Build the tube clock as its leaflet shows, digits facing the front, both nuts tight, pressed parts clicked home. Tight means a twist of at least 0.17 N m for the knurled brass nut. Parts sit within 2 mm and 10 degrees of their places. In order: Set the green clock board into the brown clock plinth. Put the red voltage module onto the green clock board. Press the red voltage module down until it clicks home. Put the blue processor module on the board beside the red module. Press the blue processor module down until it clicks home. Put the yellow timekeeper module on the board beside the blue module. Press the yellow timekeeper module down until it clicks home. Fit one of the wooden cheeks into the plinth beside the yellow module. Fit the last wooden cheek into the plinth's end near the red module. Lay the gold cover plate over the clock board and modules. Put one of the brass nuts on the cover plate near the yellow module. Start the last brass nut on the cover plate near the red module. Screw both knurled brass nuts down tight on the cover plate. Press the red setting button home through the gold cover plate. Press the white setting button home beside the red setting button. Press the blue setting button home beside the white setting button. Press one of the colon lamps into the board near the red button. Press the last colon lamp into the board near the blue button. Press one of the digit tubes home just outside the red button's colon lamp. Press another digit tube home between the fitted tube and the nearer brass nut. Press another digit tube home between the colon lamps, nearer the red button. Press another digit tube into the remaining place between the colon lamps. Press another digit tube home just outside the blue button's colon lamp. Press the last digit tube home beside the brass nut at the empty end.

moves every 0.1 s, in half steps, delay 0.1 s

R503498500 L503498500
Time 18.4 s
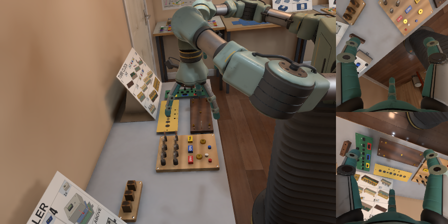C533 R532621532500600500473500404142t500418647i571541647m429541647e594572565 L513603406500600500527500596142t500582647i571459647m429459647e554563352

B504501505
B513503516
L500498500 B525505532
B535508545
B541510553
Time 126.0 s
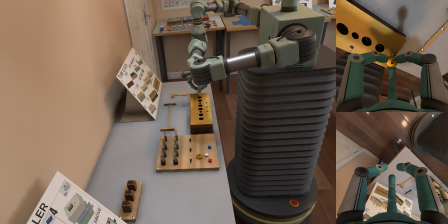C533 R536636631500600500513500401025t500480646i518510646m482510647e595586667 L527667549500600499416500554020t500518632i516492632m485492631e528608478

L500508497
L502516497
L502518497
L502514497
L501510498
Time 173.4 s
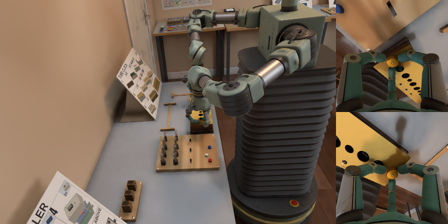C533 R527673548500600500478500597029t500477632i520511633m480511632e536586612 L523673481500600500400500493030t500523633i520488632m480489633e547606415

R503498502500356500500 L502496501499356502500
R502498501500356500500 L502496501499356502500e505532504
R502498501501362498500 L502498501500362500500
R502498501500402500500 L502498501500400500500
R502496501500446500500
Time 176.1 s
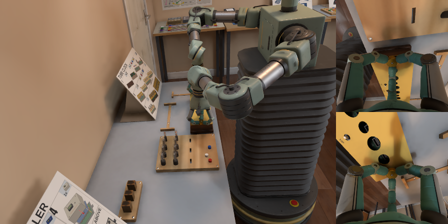C533 R527673548500600500467500594020t500482632i515509632m485509632e536586612 L523673481500600500401500486020t500518632i515491632m484491632e547605415

R503496500500636503500 L503496502500640500500t500494497i494505496
R503496500502636501500 L503496500500640500500i494504496
R503496500502636501500 L502496501500640500500m508504495
R503496500500636500500 L503496500500642500500
R502496501499636502500 L503496500500642500500
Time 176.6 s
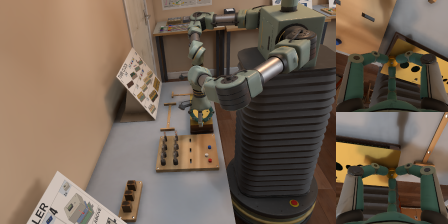C533 R527673548500600500559499580020t500482632i516509632m485509632e537594614 L523673481500600500435500576020t500518632i515491632m485491632e545597416

R502496501499636502500 L503496500500642500500
R502496501500636500500 L502496501500642500500
R503496500500636500500m507495495 L502496501500640500500
R502496501500636500500 L502496501500640500500
R502496501500636500500 L502496501500640500500
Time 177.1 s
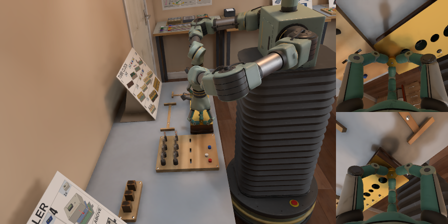C533 R527673548500600500600500496020t500482632i516509632m485509632e539603616 L523673481500600500530500595020t500518632i515491632m485491632e543590417

R502496501500636500500 L503496500500642500500
R503496502500636500500 L503496500499642502500
R503496502500636500500 L503496500499642502500
R503496502500636500500 L502496501499642502500
R503496502500614500500t500503499i496498498m503497498 L502496501498616499500t500497498i497502498m504502497
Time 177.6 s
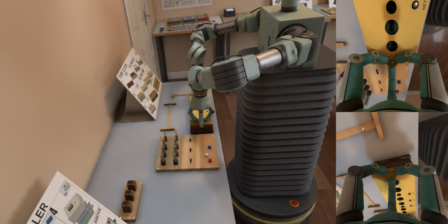C533 R527673548500600500553500415020t500482632i515509632m485509632e541612617 L523673481499600500597501525020t500518632i515491632m485491632e542583420

R503496502500572500500t500499500i499500500m501500500 L502496501498574499500t500501500i499500500m501500500
Rt500498500i501501500m499501500 Lt500502500i501499500m499499500
Rt500497500i502501500m498501500 Lt500503500i502499500m498499500
R503498500t500497499i503501499m497501499 Lt500503500i503499500m497498500
hold
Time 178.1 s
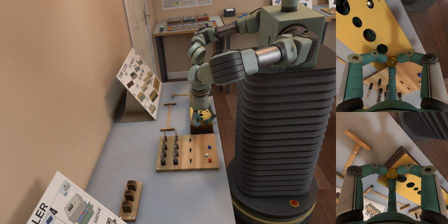C533 R527673548500600500515500401025t500479632i517510633m483511632e542615617 L523673481500600500599500483025t500521632i517490632m483490632e541581421

Rt500499500i502501500
Rt500499501m499500501 Li501499500m499499500
R502498501500476500500 L504498501500476500500
R502498501500432500500 L504498501500432500500
R502498501500388500500 L503498500502390501500
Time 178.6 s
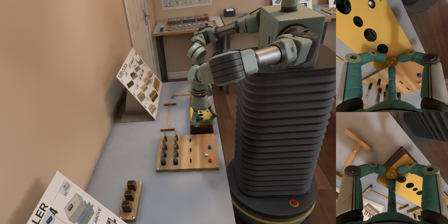C533 R527673548500600500534500406029t500477632i520511632m480511633e542614617 L523673481500600500600500503029t500523632i519489632m481489633e541582421

R502496501500364500500 L503498500502364501500e505526489
R502496501500356500500 L502496501502356501500
R502496501500356500500 L502496501500354500500
R502498501500354500500 L502498501500356500500
R502498501500354500500 L502498501500356500500
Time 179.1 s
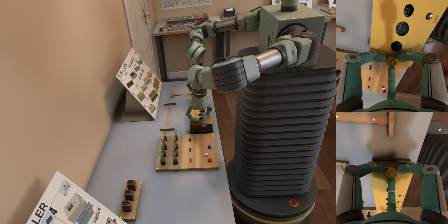C533 R527673548500600500596500470029t500477632i520511632m480511633e539604616 L523673481500600500559500581029t500523632i519489632m481489633e543588418

R503498500500354500500 L503498500500356500500
R503496500500354500500 L503498500500354500500
R503496500500354500500 L503498500500354500500
R502496501498354499500 L502498501499354502500
R502498501498354499500 L502498501499356502500
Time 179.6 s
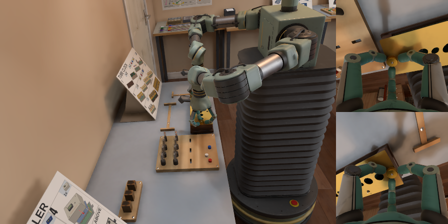C533 R527673548500600500566499575029t500477632i520511632m480511633e537594614 L523673481500600500451500587029t500523632i520489632m481489633e545595416

R502498501498354499500 L503498502500356500500
R503498502499380502500 L503496502500380500500
R503498502500424500500 L502496501500424500500
hold
L502498501499490502500
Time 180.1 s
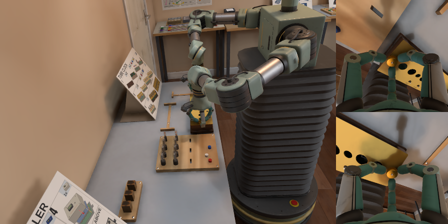C533 R527673548500600500508500600029t500477632i520511632m480511633e537588613 L523673481500600500409500541029t500523632i520489632m481489633e546601415

hold
R502496501
hold
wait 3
L502498504
hold
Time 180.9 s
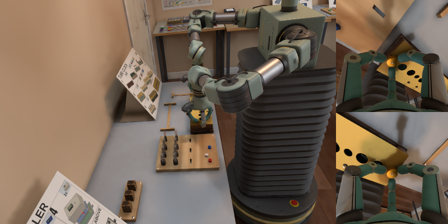C533 R527673548500600500508500600029t500477632i520511632m480511633e536588613 L523673481500600500408500540029t500523632i520489632m481489633e546601416

hold
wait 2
R500498500 L503496500
Rt500505500i496498500m504498500 Lt500496500i497502500m504502500
Lt500495500i496502500m504503500
Rt500505500i496498500m504498500 Lt500495500i496502500m504503500
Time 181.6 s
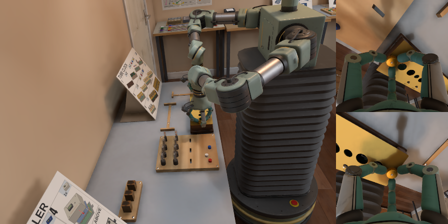C533 R526673548500600500508500600023t500481633i517509633m483510633e536588612 L523673481500600500408500540023t500519632i517490632m483490633e546601416

Rt500501500i496498500m501500500 Lt500496500i496502500m504503500
Rt500502498i495498497m505497497 L502498501t500498498i495503497m505503497
R502500501t500510493i485492489m515491489 Lt500490493i485509489m515509488
Rt500514490i481489484m520488484 Lt500483487i477513479m523513478
Rt500513492i483490486 Lt500482486i476514477m525513476
Rm518489486 Lm524513477
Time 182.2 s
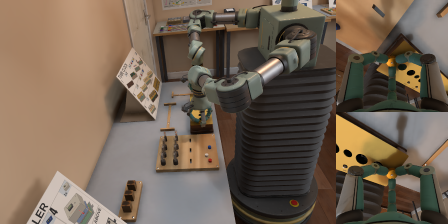C533 R526673548500600500508500600019t500482631i515508632m484509632e536588612 L523673481500600499408500540019t500517631i516491632m485492632e546601416

L502498501t500483487i476514478
R503500500499506502500 L502498501500508500500
R503500500499544502500 L502498501500544500500
R503500500500588500500t500513491i482489485m519488484 L502498501500588500500
R502500501500622500500t500515489i479488482m521487481 L502498501500622500500
R501500498500636500500t500517488i477487479m523485479 L502498501500636500500
R503500500500640500500t500518487i476486478m524485477 L502498501500640500500
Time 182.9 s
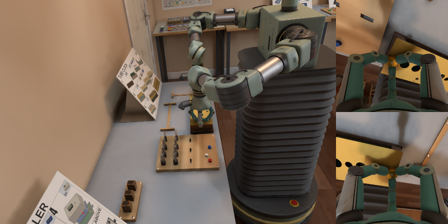C533 R526673548500600500552500585019t500483631i515508632m485510632e537593614 L523673481500600500437500578019t500517631i516491632m485491632e545597416

R503500500500642500500 L502498501500640500500
R501500498500642500500 L502498501500640500500
R501500498500642500500 L502498501500640500500
R501500498500640500500 L502498501500642500500
R501500498500634500500 L502498501500634500500
